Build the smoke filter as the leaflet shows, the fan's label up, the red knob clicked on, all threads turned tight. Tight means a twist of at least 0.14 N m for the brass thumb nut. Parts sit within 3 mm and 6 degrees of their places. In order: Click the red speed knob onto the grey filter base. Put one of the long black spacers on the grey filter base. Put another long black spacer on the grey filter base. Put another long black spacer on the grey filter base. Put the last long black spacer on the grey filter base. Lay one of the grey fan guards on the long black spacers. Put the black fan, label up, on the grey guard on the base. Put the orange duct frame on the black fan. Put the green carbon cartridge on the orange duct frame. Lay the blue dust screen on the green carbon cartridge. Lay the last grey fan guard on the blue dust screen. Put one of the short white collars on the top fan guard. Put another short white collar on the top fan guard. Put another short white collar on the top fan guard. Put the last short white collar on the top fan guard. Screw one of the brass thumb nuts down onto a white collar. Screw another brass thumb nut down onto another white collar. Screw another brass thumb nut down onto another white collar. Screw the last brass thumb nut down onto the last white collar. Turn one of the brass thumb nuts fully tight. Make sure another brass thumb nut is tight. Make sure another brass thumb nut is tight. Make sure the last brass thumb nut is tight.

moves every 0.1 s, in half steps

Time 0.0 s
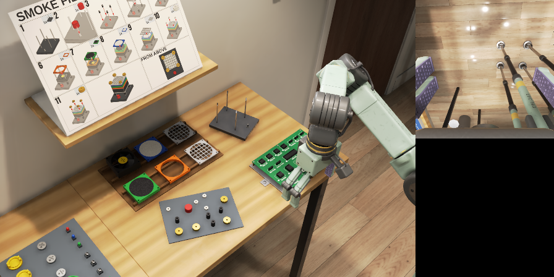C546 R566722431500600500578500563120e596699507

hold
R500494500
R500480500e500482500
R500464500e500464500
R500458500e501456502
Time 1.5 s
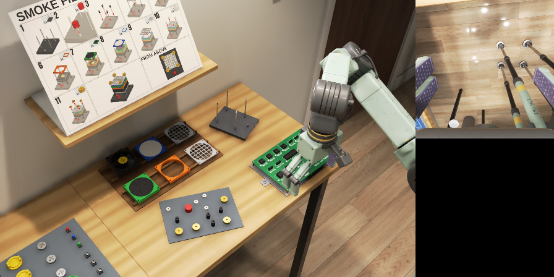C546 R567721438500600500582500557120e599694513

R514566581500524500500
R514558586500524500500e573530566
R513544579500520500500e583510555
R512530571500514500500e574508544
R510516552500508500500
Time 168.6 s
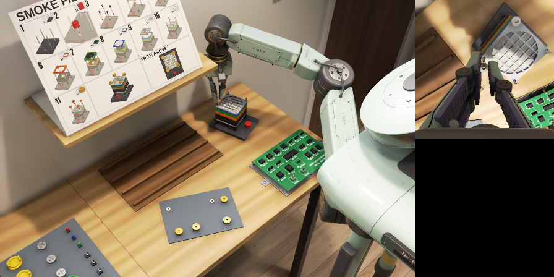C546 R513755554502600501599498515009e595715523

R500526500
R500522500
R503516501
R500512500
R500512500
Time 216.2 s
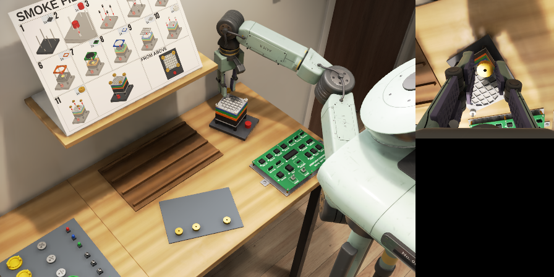C546 R522761569500600500585500553027e597723525

R501500502500482500500
R500500500500538500500
R500500500500580500500
R500500500500600500500
R500500500500608500492
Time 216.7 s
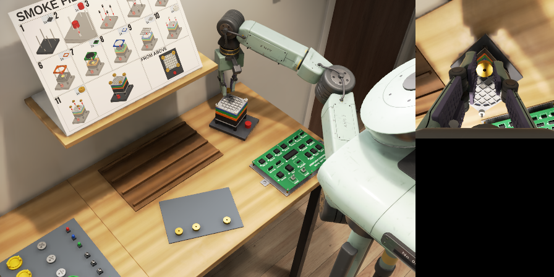C546 R522761569500600500598500522021e597722525

R500500500500608500500
R499500498500606500500
R499500498500608500500
R499500498500606500500
R497500499500606500500
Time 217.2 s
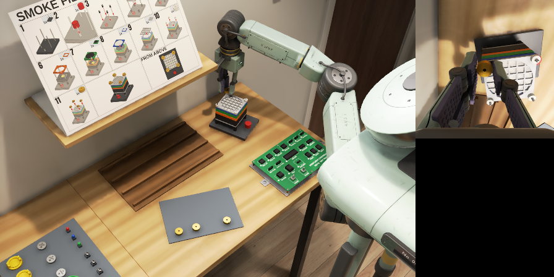C546 R522761569500600500573500432020e598719524

R497500499500608500500
R497500499500606500500
R497500499500608500500
R498500501500608500500
R496500502500608500500
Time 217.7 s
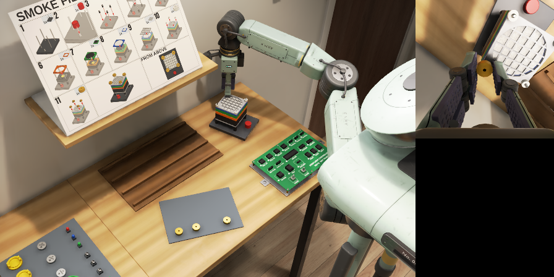C546 R522761569500600500485500401020e598716523

R496500502500608500500
R496500502500608500500
R496500502501608502500
R496500502501606502500
R497500503501608502500
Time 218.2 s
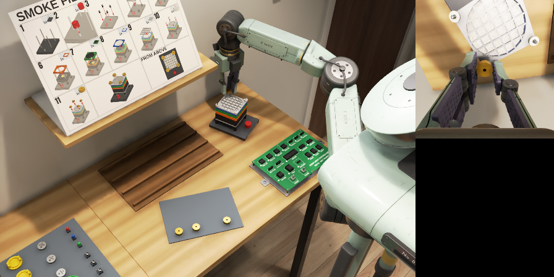C546 R522761569500600500410500457020e598712522

R497500503500606500500
R497500503500606500500e497494497
R499500503502608499500
R499500503502608499500e501494497
R499500503502608499500e500500500
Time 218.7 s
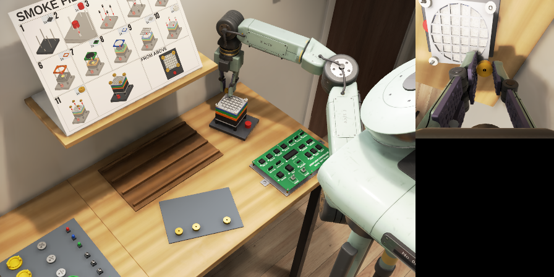C546 R522761569500600500414500550020e597709521

R499500503500606500500e501508502
R499500503500608500500
R499500503500606500500
R501500502500608500500
R501500502500602500500
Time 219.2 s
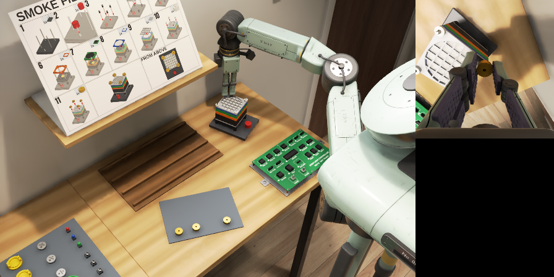C546 R522761569500600500492500600020e597708520

R501500502500566500500
R501500502500526500504
hold
hold
hold
hold
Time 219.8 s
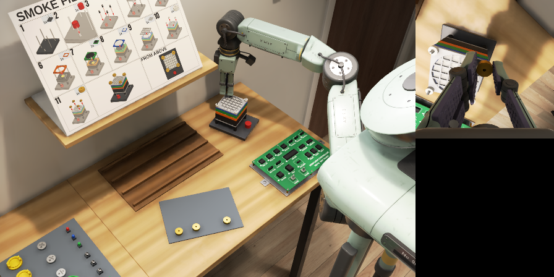C546 R522761569500600500521500598020e597706519

R501500502500454500512
R501500502500410500500
R500502500500390500500
R497500499500390500500
R497498499500388500500
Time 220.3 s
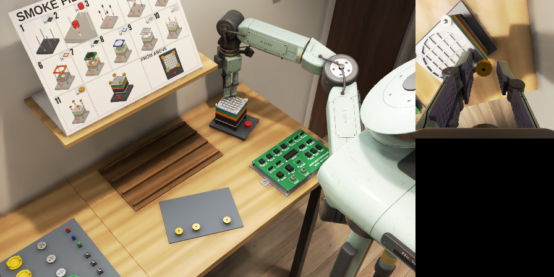C546 R522761570500600500452500588033e597710521

R499498498500388500500
R500498500500392500500
R500496500501390502500
R500498500501388502500
R502498499500390500500
